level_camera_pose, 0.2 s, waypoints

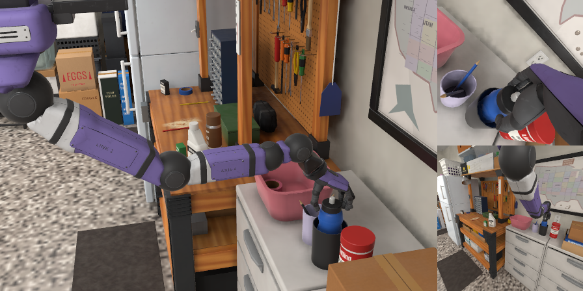R 296 761 1146, 0 100 0, 97 0 25, 60, tips 15 9 122, 21 84 123, 4 85 123, -12 87 120, -28 87 105. Base. Camera 1857, -1 44 90, 100 3 0
R574690536500600500597500525060t500500500i500500500m500500500r500500500l500500500 B500500500

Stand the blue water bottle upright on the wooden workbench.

R574690536500600500597500525053t500501500i500493500m500495500r500496500l500502500
